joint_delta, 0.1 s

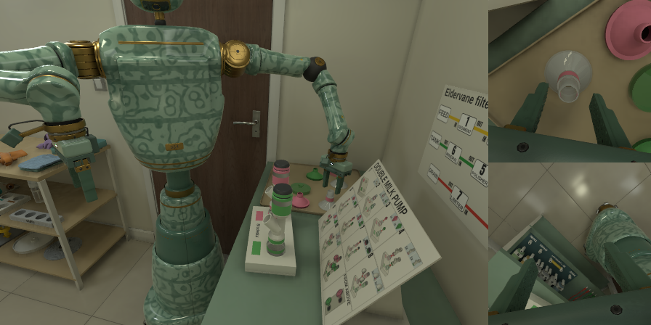R joints 87 46 -92 111 116 -103 157, 420 -198 1091, 1 1 -100, -87 -50 -1, 80. L joints 32 87 -77 89 101 -51 121, 258 568 889, -1 -1 -100, -96 -26 1, 50. Torso joints 465. Base. Camera 976 12 1366, -88 25 -40, 27 96 0

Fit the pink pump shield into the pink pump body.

L487471494467485529489500 B500500500
